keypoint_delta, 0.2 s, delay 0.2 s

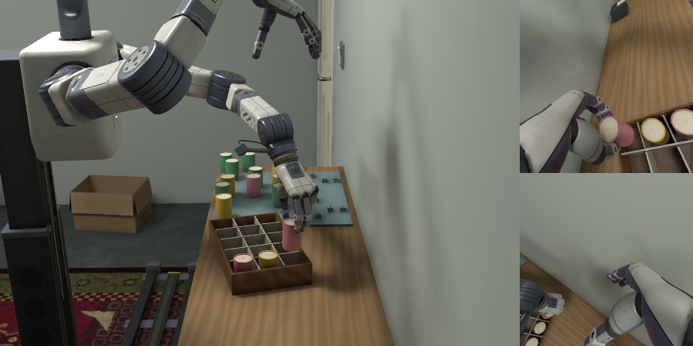R 47 236 1357, 0 100 0, 100 0 6, 96, tips 15 -12 123, 21 106 124, 4 106 125, -13 107 122, -28 104 102. L 64 638 1401, 0 100 0, -48 0 88, 39, tips 15 -18 124, 23 -73 125, 6 -72 126, -10 -43 56, -22 -42 51. Base. Camera 786, -1 34 94, 100 2 0

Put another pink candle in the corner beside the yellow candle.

R500500499 L500518499507499488493499513t501488498i499506499m500507498r500501500l500500500 B500500500
